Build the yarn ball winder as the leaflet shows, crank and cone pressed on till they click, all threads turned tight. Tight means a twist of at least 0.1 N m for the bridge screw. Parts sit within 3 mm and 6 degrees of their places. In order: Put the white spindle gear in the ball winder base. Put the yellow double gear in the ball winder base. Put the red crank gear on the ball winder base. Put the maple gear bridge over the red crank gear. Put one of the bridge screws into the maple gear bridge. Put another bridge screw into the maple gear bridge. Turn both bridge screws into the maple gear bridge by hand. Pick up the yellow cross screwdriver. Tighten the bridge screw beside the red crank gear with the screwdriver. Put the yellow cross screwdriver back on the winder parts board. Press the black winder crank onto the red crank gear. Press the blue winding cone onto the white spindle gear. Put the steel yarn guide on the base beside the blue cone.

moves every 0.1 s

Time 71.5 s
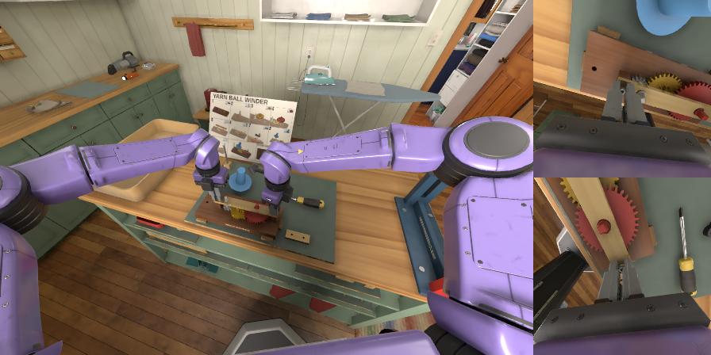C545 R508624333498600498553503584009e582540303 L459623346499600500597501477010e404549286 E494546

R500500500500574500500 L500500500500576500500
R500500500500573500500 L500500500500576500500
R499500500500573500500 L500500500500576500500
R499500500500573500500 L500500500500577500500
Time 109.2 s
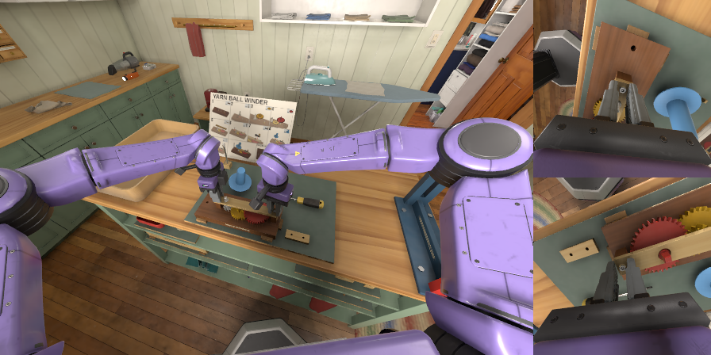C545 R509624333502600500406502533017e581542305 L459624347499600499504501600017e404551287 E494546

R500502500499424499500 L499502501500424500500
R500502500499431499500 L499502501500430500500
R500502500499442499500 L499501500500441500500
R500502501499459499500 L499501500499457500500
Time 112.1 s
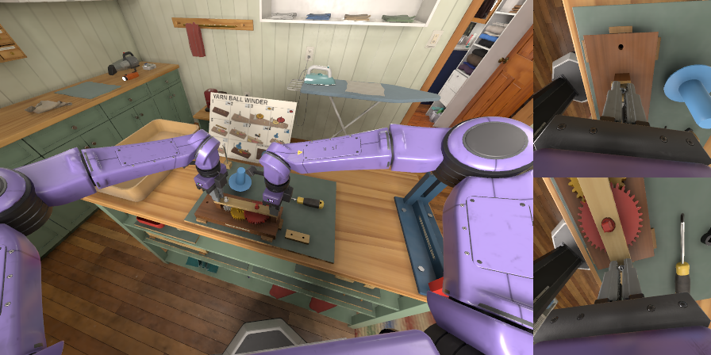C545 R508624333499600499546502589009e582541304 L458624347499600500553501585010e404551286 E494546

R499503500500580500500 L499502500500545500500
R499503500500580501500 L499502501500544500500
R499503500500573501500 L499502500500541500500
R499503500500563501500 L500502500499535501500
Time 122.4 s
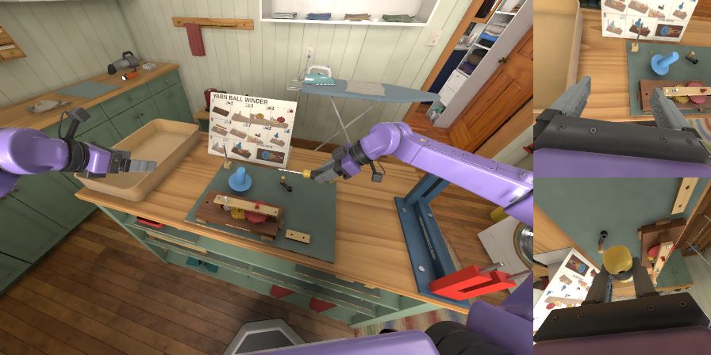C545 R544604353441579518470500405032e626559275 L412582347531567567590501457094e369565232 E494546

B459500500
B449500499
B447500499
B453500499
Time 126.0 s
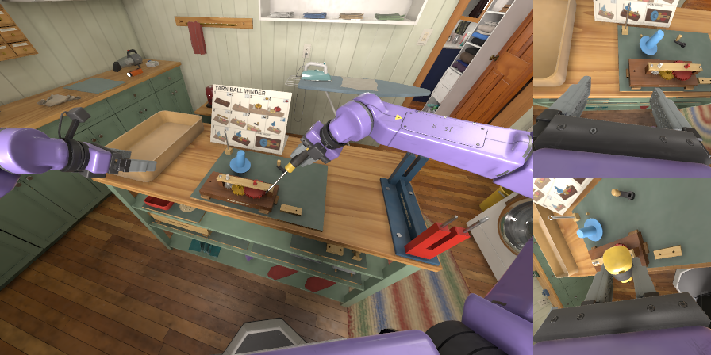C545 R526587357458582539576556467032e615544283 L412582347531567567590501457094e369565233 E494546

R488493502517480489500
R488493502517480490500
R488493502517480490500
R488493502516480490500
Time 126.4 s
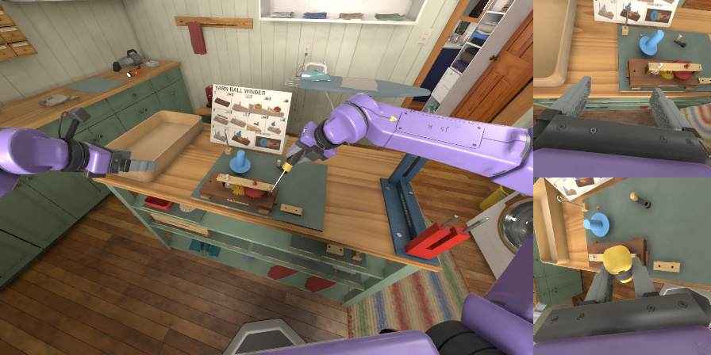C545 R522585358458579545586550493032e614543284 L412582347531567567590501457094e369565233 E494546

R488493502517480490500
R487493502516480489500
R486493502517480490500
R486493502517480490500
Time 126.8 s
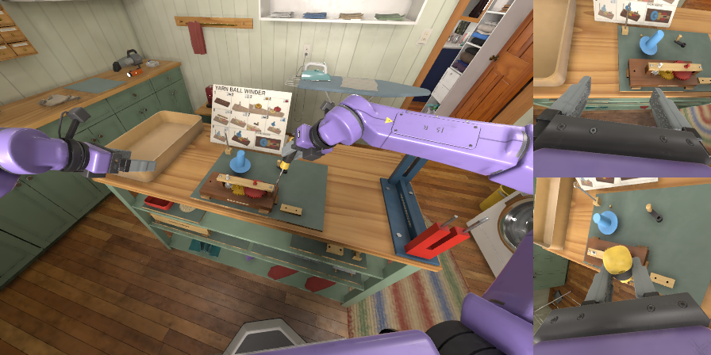C545 R518583358456575549590540519032e612542285 L411582347531567567590501457094e368565233 E494546

R485493502517480490500
R485493502517479490500
R484492502516479489500
R483492502516480490500
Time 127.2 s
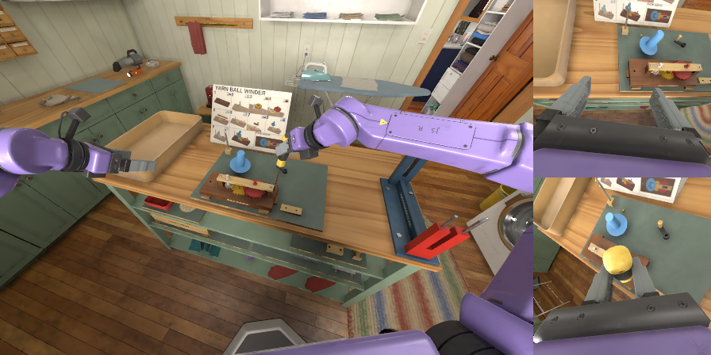C545 R514581359453571552587525544032e611541286 L411582347531567567590501457094e368565233 E494546

R482492502516481490500
R482494501515482491500
R482495501513484492500
R484499501510488494500
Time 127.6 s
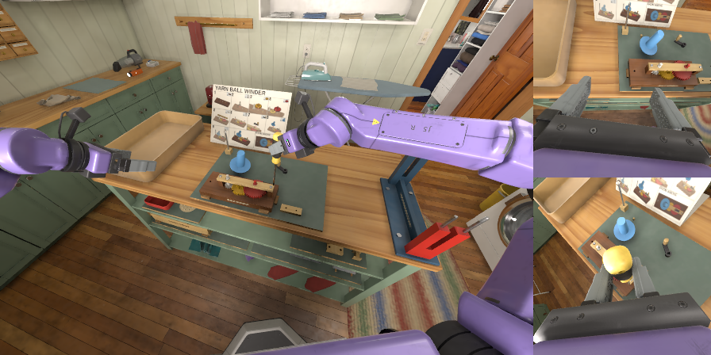C545 R508579359450568554578508562032e608540287 L412582347531567567590501457094e369565233 E494546

R486503501507491496500
R490509501
R494513500
R498512500
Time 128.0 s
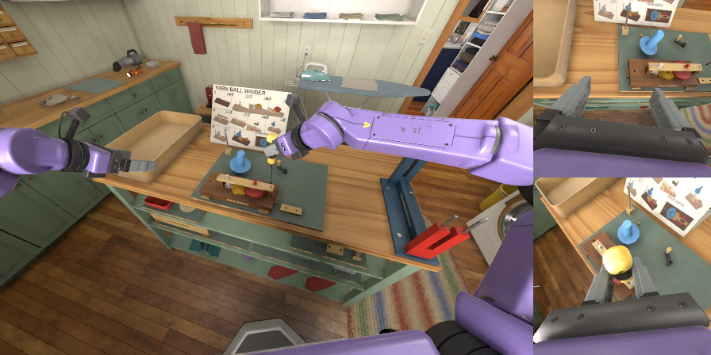C545 R505581360448566554573501568032e606540289 L412582347531567567590501457094e369565233 E494546

hold
hold
hold
hold
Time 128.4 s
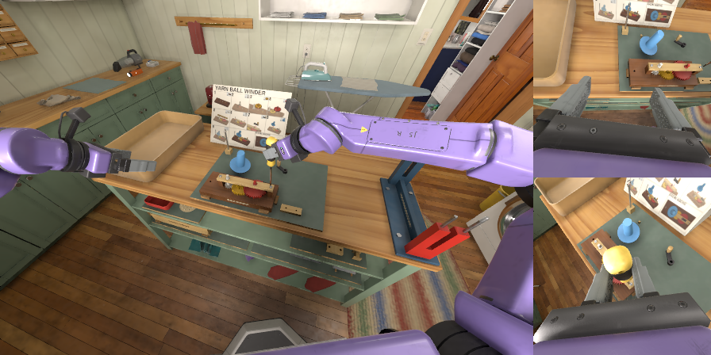C545 R505583360448566554573501568032e606540289 L412582347531567567590501457094e369565233 E494546

hold
R501501501
R501503501501501499500
R502505502
R501507501
R501507501
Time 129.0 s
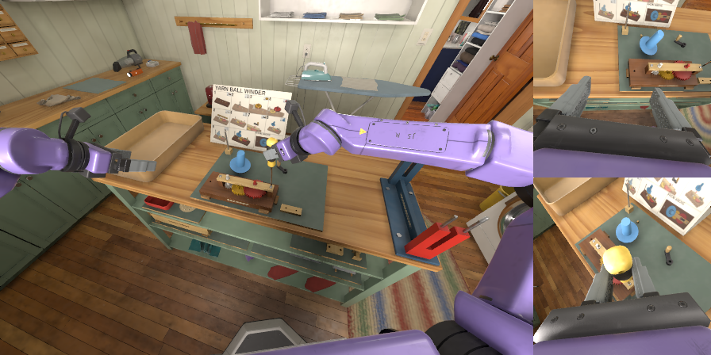C545 R505584360449566555574500568032e606540290 L412582347531567567590501457094e368565233 E494546

R500507500
R500506500
R500506500
R501505500500503500500
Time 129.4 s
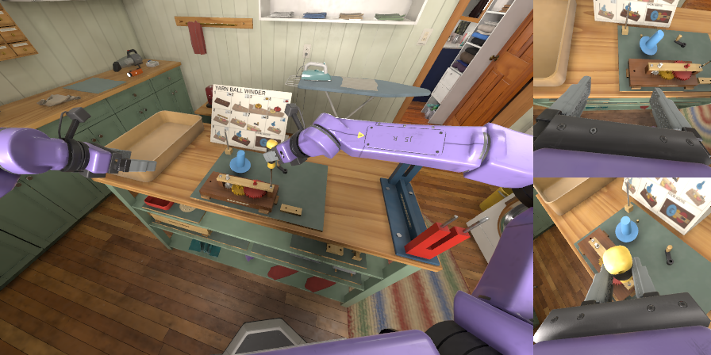C545 R505586360449566555574500568032e606541290 L412582347531567567590501457094e369565233 E494546

R501505500500506500500
R501505500500510499500
R501505501499514499500
R501505501499516499500
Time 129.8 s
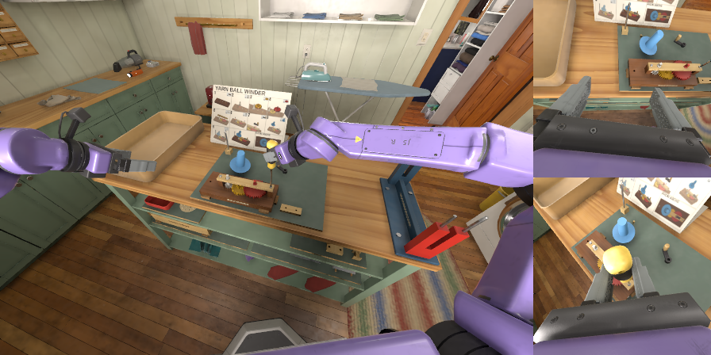C545 R505586361453565560579500562032e605539290 L411582347531567568590501457094e368565233 E494546

R501505501499517499500
R501504501499518499500
R501504501499518500500
R502504501499518500500
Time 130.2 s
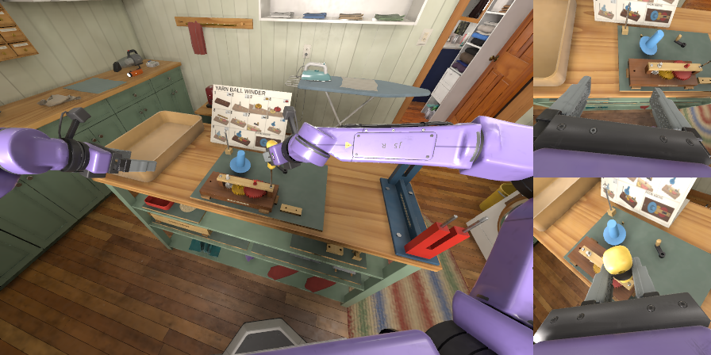C545 R505586360464565567588500547032e601535291 L412582347531567567591501457094e369565233 E494546

R502504501499518500500
R502504501499519500500
R501504501499519499500
R501504501499519499500
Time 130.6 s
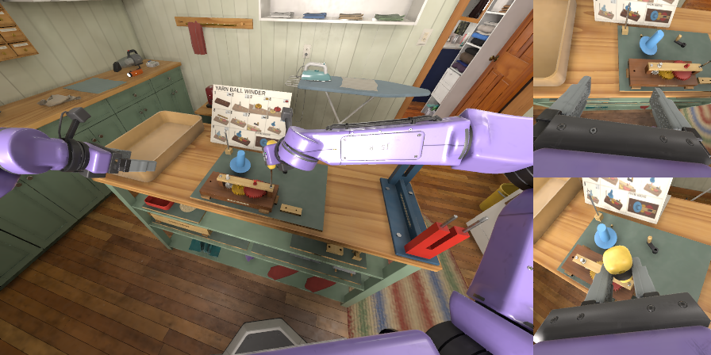C545 R505586361477565572595500531032e595531292 L412582347531567568591501457094e369565233 E494546

R502503501499519500500
R502503501499519500500
R502503500499519500500
R502503500499517500500
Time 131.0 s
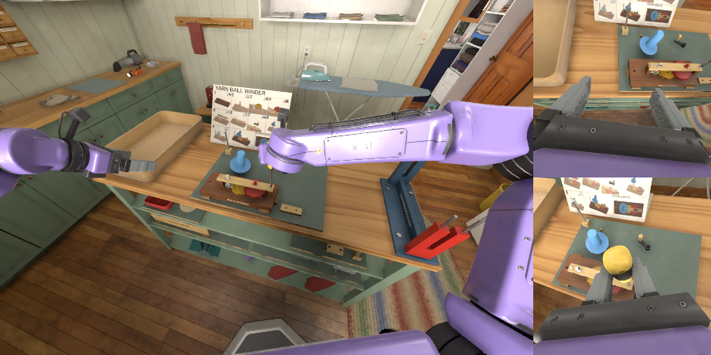C545 R506586361490566575599500513032e587528293 L412582347531567567591501457094e369565233 E494546

R502503500499514500500
hold
R502503500499506500500
hold
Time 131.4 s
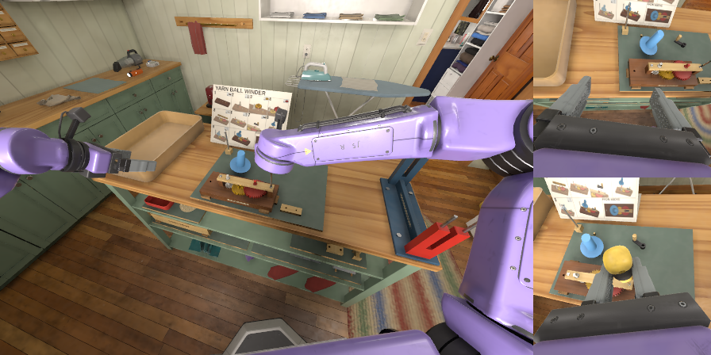C545 R506586361498565576600500503032e583526293 L412582347531567567590501457094e369565233 E494546

hold
hold
R501502500499498500500
R501501500499495500500
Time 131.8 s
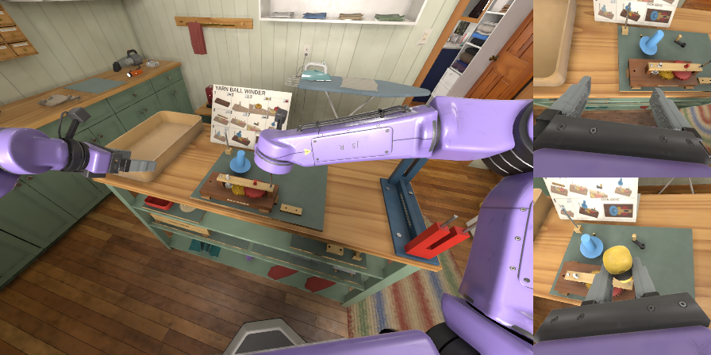C545 R506586360497565576600500503032e583526293 L412582347531567567590501457094e369565233 E494546

R501499500499494500500
R501496500499494499500
R501493500
R500490500
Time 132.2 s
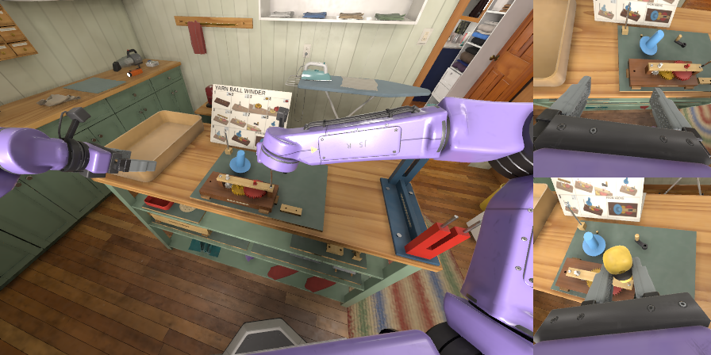C545 R506585360493566575600500509032e586527292 L411582347531567567590501457094e368565233 E494546

hold
hold
hold
hold
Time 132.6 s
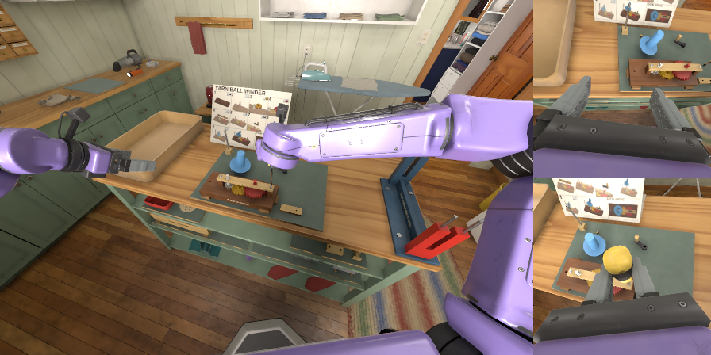C545 R506584360494566575600500509032e586526292 L412582347531567567590501457094e369565233 E494546

hold
hold
R499492500
R496485501500498500500
R487481505500493500500
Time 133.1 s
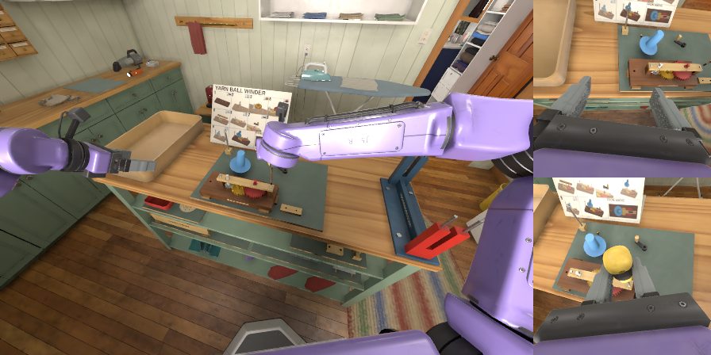C545 R506582361493566575600500509032e586526292 L412582347531567567590501457094e369565233 E494546

R477483508500487500500
R469487510500481501500
R464491511500476501500
R464493511500474501500
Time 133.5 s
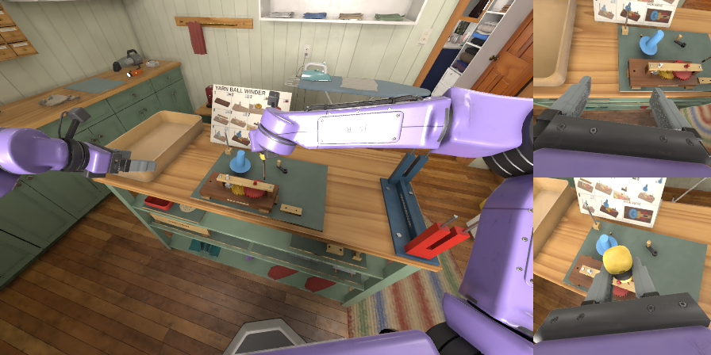C545 R498578363482566573597500524032e585527293 L412582347531567567591501457094e369565233 E494546

R465495511500473501500
R467497510500472501500
R468498508500472500500
R470499508500472500500
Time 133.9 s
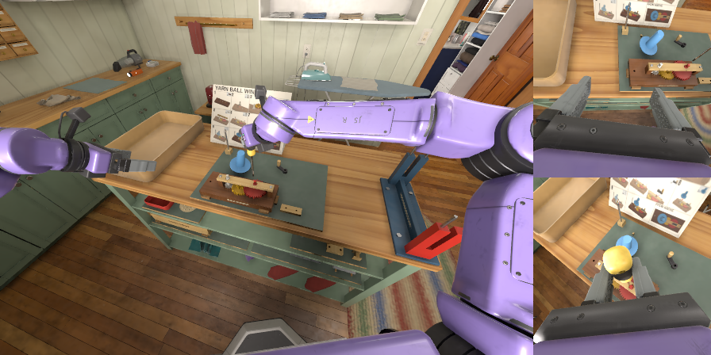C545 R488577366463567564587500550032e585533298 L412582347531567567591501457094e369565233 E494546

R470499507500472501500
R471499507500472501500
R471499506500472501500
R471499506500472501500
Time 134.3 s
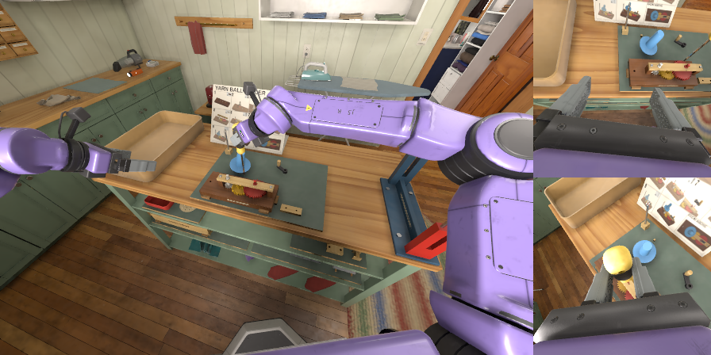C545 R479577368446567551569500572032e583539302 L412582347531567567591501457094e369565233 E494546

R471500506500472501500
R470500506500472501500
R470501506500473501500
R469501507500473501500
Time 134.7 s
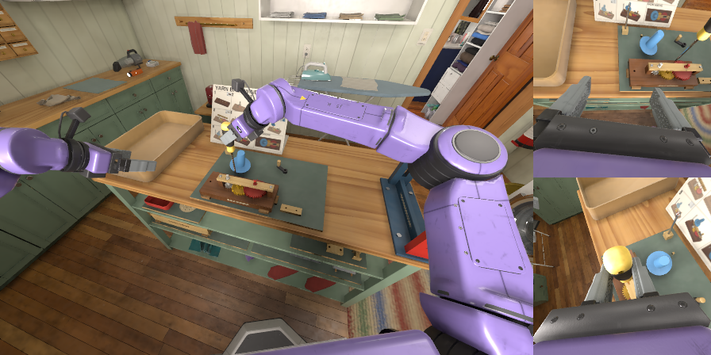C545 R470577370434567534546501589032e578547308 L412582347531567567591501458094e369565233 E494546

R468502507500473501500
R468503508500475501500
R468505507501477501500
R472508507501482501500
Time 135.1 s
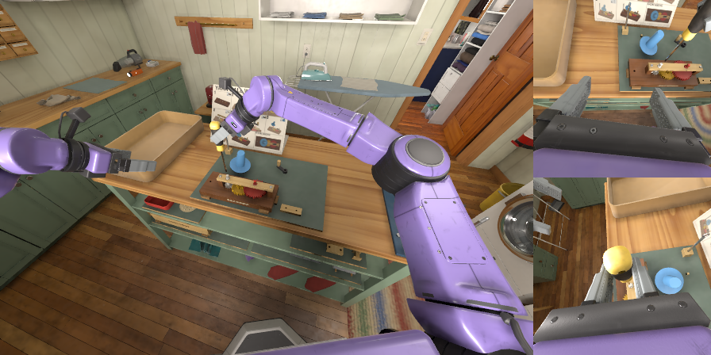C545 R461578373427567515522501598032e565554312 L412582347531567567591501458094e369565233 E494546

R477511505501487501500
R485514504
R492516502
R497513501
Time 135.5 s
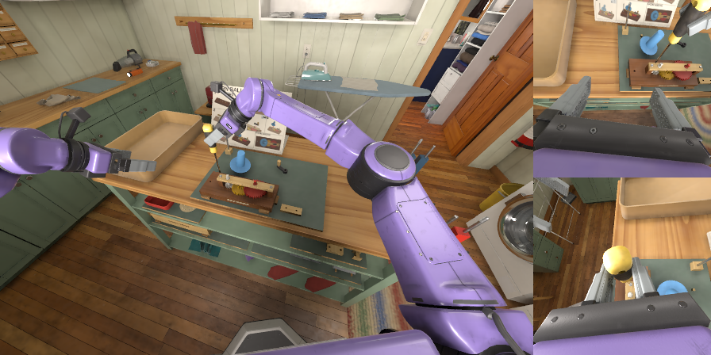C545 R455581374425566507511501599032e556558312 L412582347531567567591501457094e369565233 E494546

hold
hold
hold
hold
R500502500
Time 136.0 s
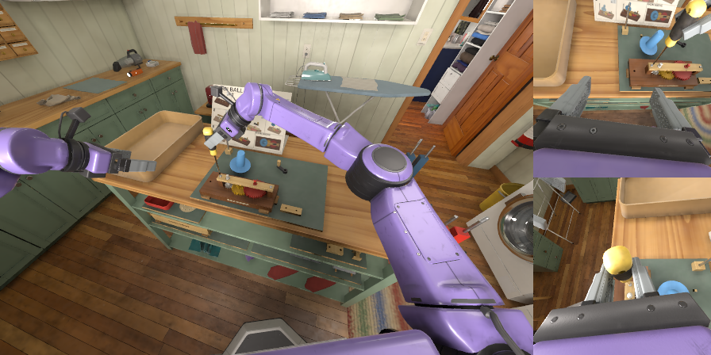C545 R455584374425566507510501599032e556559312 L412582347531567567590501457094e369565233 E494546

R500504500
R500506500
R500507500
R501507500
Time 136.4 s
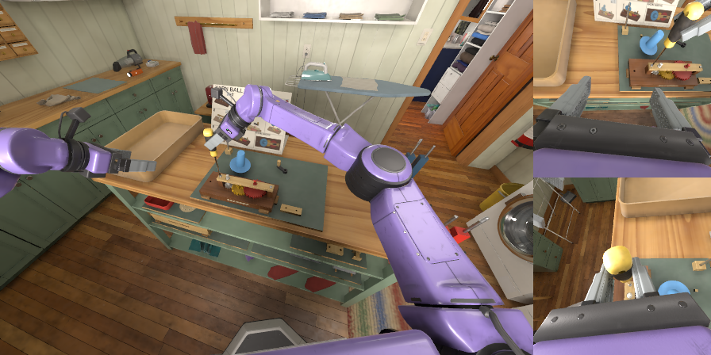C545 R454585374425566507510501599032e556560313 L412582347531567567590501457094e369565233 E494546

R501506500
R501505500500502501500
R500504499500505501500
R500505499499510500500
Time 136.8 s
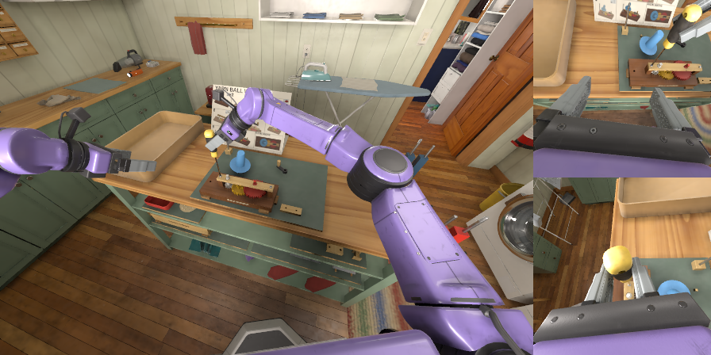C545 R455586375425565509512500599032e557560313 L411581347531567568590501457094e368565233 E494546

R499505500499513499500
R499505501499516499500
R499505500499517499500
R500505501499518500500
